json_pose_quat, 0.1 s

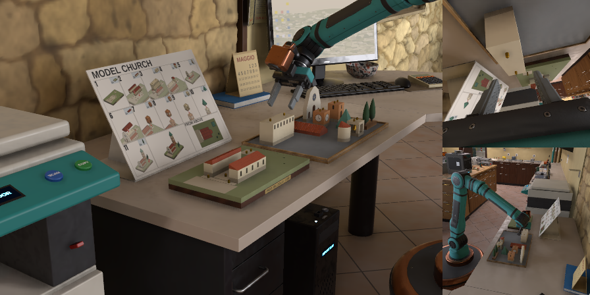R 585 -321 117, 39 59 -70, -83 56 0, 60. Camera 693 1395 535, 4 -95 -31, -100 -4 -1
{"arm": {"position": [0.585, -0.321, 0.117], "rotation": [0.338, -0.435, 0.814, 0.182], "gripper": 0.060}}

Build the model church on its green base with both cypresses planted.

{"arm": {"position": [0.584, -0.330, 0.109], "rotation": [0.337, -0.435, 0.815, 0.181]}}
